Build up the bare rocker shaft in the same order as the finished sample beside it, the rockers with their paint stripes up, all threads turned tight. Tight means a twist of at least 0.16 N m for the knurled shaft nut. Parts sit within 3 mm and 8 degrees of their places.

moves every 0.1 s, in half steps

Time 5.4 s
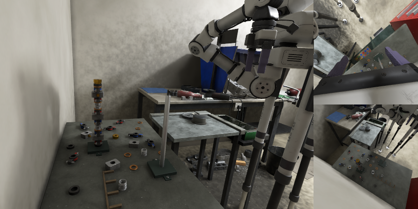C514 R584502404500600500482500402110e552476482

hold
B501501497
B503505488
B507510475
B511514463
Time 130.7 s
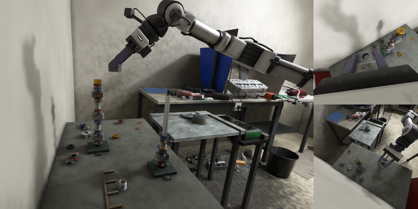C514 R464504390429571499497499600047e586487423

R502450501e502450501
R500448500e503450499
R500450500e500452500
R500460500e501460503
R500478500e501478503
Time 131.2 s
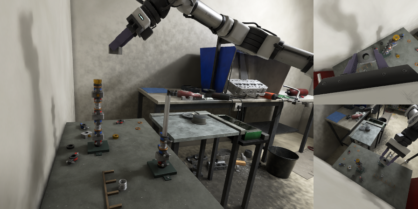C514 R464492390429571499497499600047e586474423

R500494500e502492501
Re503498499
hold
hold
hold
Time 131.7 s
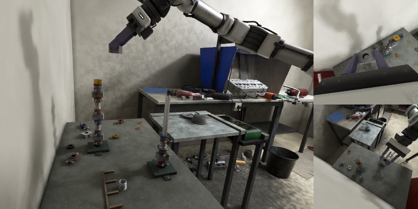C514 R464492390429571499497499600047e587473423

B503500499
B509498497
B519496493
B529494489
B539493486
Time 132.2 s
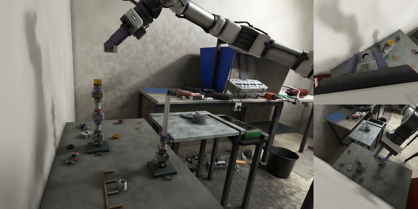C514 R457492400429571500500499600047e581473429

B547491483
B553490480
B559489478
B563488477
B566486476
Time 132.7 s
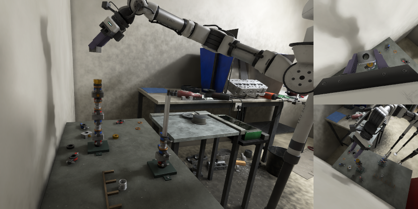C514 R433492434430571506507499600047e560473452

B567486475
B567486475
B565487476
B562488477
B557489478
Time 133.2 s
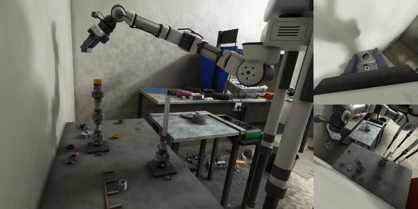C514 R409492476431571512516499599047e538473482

B551490481
B544492484
B535493487
B526495490
B516497494
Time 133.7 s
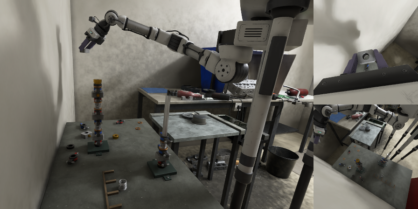C514 R398492500431571516521499598047e525473502

hold
hold
hold
hold
hold
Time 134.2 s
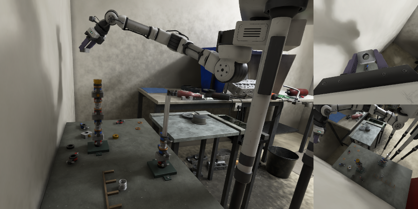C514 R398492501431571516522499598047e524473503

hold
hold
R521498485500494500500
R542500470500486500500
R563502457500478500500
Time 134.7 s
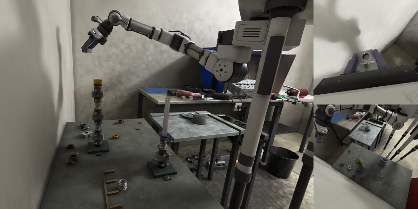C514 R403492496430571512515499599047e528472506

R577506445498472499500
R583512439498466499500
R586512438500464500500
R582512441500462500500
R578510443498462499500
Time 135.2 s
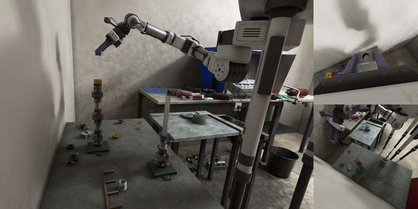C514 R425495480430571490484499599047e545476517

R576512444498460499500
R573512447498460499500
R571512448498462499500
R570510449500462500500
R569510451500462500500
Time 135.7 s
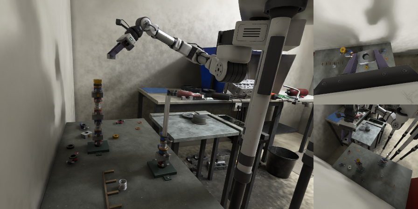C514 R444498466438571466451499587047e555485523

R568510453499462497500
R566510452499460497500
R566512452500460500500
R566512454500462500500
R566510454500462500500
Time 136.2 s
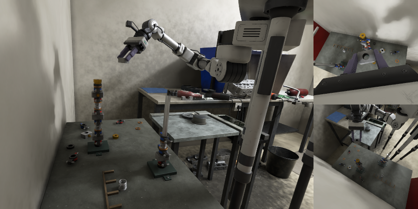C514 R461501453454571447424499565047e559495525

R566510454498462499500
R565512453498462499500
R568512453500462500500
R568512453500460500500
R568512453498462499500
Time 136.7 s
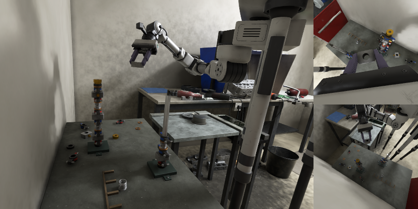C514 R479504440475571434406499535047e558504525

R569512454499462497500
R570512452501462498500
R573512451500462500500
R575514448500462500500
R578516447500462500500
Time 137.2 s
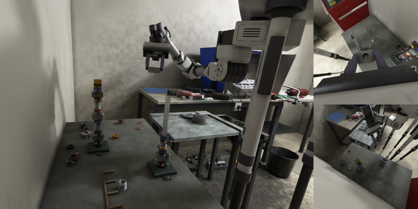C514 R498508426499571430400499501047e554510524

R581516447498462499500
R581516447498464499500
R578516447501468498500
R570516452501474498500
R558516461500480500500
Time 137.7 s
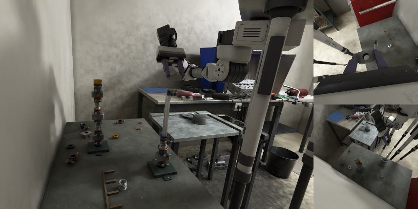C514 R518512412519571433404500472047e546513521

R545514469498484499500
R532510480498488499500
R523508486500492500500
R511504493
hold
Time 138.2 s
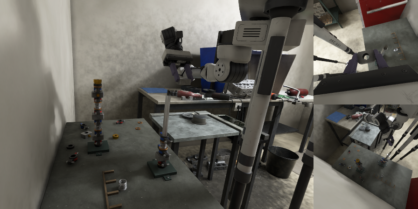C514 R524515408525571434406500465047e542514519

hold
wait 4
R474500474
R448502448
R438506440
R444508446
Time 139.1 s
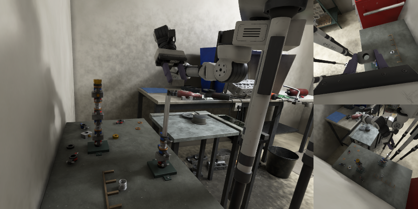C514 R516515399525571435407500464047e531511514

R463512465
R482516484
R493520493
R499522497
R500522500
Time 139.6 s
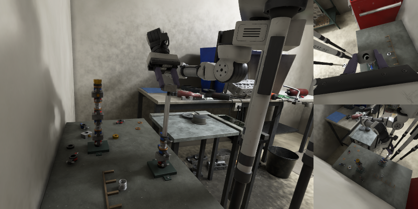C514 R510520394525571434406500465047e526512511

R499518502
R500514500
R500512500
R500514500
R500518500
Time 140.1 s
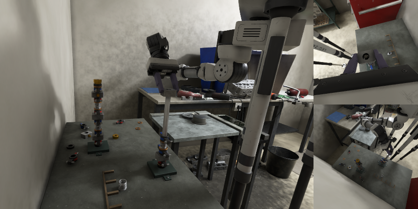C514 R510524394525571434406500465047e527514511

R500530500
R499542502
R500560500e518528509
R500576500
R499594502500500500500
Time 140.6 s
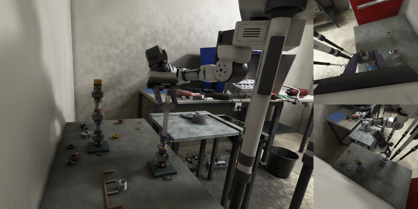C514 R510538394525571434406500465047e531521512

R499600502
R499588502
R500568500
R500544500
R499526502
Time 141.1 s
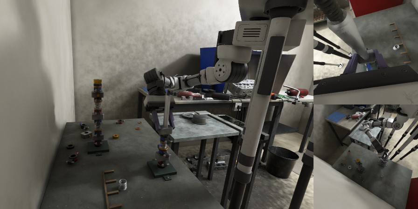C514 R510559394525571434407500464047e536532512

R499514502
R500510500
hold
hold
R500502500500500500519
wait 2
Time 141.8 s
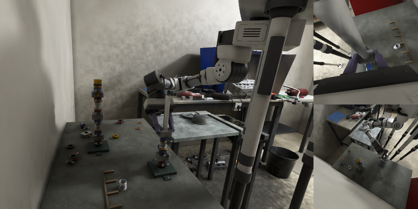C514 R510561394525571434406500465047e537532512

hold
hold
hold
R496488510
R487468528
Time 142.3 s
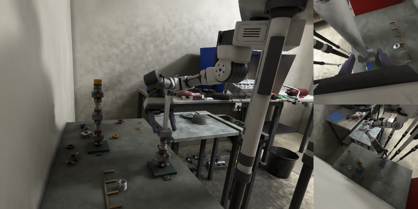C514 R510560396525571434407500465066e537532512

R478452546500500500480
R470444559500502500500
R461442558500510500500
R448442545500524500500
R441446529500534500500
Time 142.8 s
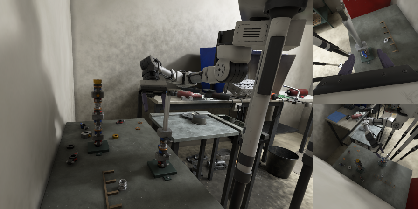C514 R499544410516571432403500476066e543525518

R440450517500538500500
R442454506500538500500
R442458499500538500500
R444460495500538500500
R443464493499538502500
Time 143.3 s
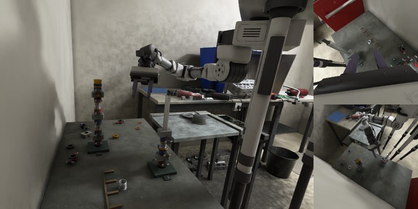C514 R484532411492571430401500512046e543514520

R445468489497538501500
R446472488498538499500
R447474486500538500500
R449476484502538501500
R450480483499538502500
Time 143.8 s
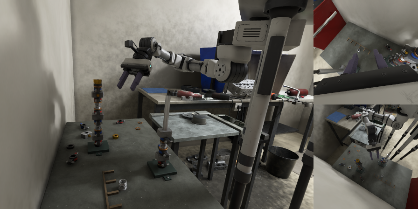C514 R469525407468571438411500545046e538501518

R451484481499538502500e471448479
R450488478500538500500e465450476
R450492478500538500500e461450468
R450496478500540500500e457456463
R453500477499540502500
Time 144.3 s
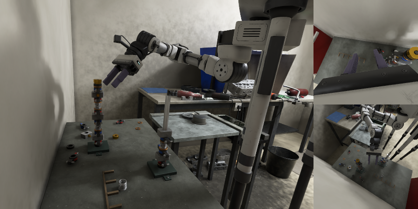C514 R456523402448571453432500574046e528487511

R454506476499538502500
R457512475500538500500
R467512481500530500500
R484506492
R496500500500504500500
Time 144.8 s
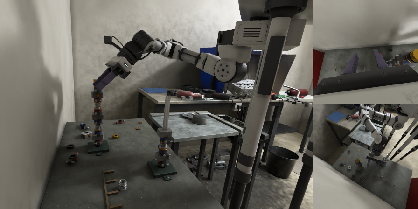C514 R447525397438570466452499587046e517483501

hold
hold
R485514490500516500500
R471526482500532500500
R466534479500538500500
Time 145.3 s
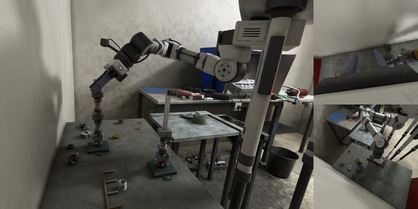C514 R443528395433571476465500594046e512483496

R468538480500538500500
R473540483500538500500
R476542485502538501500
R480546487502538501500
R480548490500538500500
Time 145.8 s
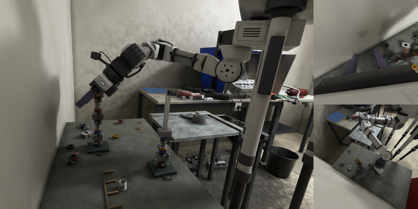C514 R436540391429570500500500600046e500486479

R483552494500538500500
R484554495500538500500
R487554494500538500500
R489554498500538500500
R490558501500538500500
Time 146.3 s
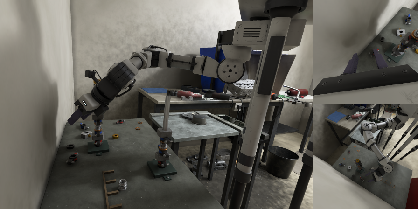C514 R432554390434570525535500594046e492495463

R489560503500538500500
R491562504502536501500
R491564506502536501500
R491566511500538500500
R490566512500538500500
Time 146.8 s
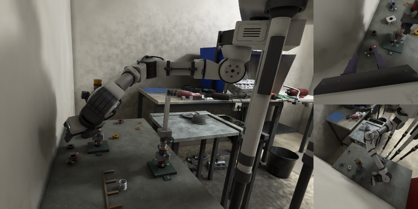C514 R430572392446570547566500576046e489508449

R489566514500534500500
R489562514500530500500
R489554517500526500500
R490546515500520500500
R491538514500514500500
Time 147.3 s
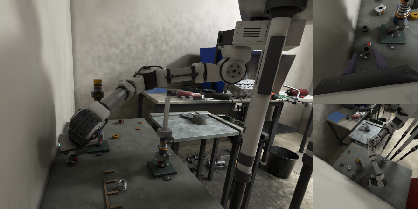C514 R427586396459570559582500557046e489519439

R494528510500508500500
R497516505499504502500
R499504502
R500500500500500500500
hold
hold
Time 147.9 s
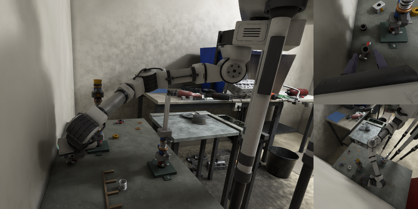C514 R426589397461570560584500555046e489521438

R493510507
R487520518
R482528524498498499500
R482530524
R486526519
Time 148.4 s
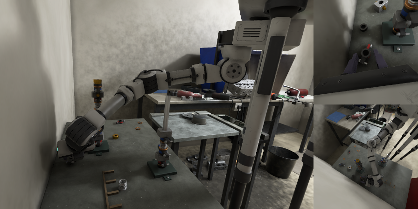C514 R423595402461571559583500556046e490523440

R491518514
R495510508
R497506505
hold
hold
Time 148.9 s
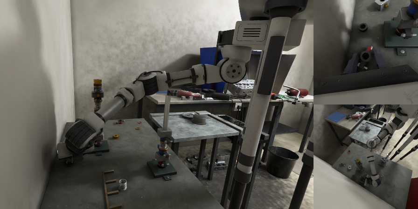C514 R422598404461571559583500556046e490525440

R500500500500500500460
R500500500500500500460
R500500500500500500460
R500500500500500500462
hold
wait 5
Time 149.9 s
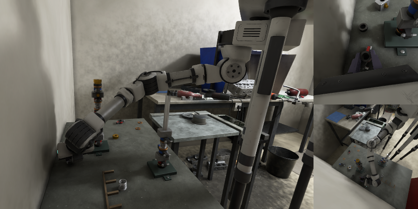C514 R422598404461571559583500556029e490525440

R500484500
R500468500
R499458502
R500462500
R500476500
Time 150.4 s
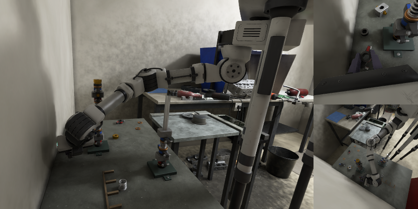C514 R422590404461571559583500556029e490521442

hold
hold
hold
Re495480492
Re493456489
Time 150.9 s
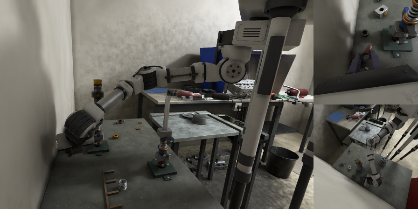C514 R422589404460570559583500556029e489519442

Re491444478
Re494438475
R500500500
hold
R502502501
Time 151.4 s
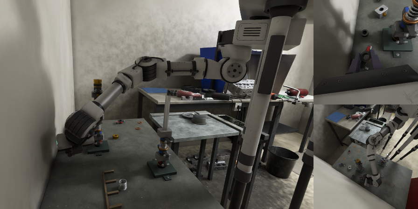C514 R422589404461571559583500556029e488508438

Re503404431
Re508382408
hold
hold
hold
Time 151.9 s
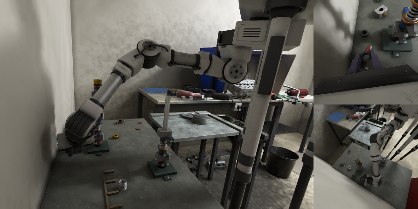C514 R422589404461571559583500556029e489493427

hold
hold
R506472490500498500500e501486510
R512442481501494498500e501476529
R514414478501490498500e500472545
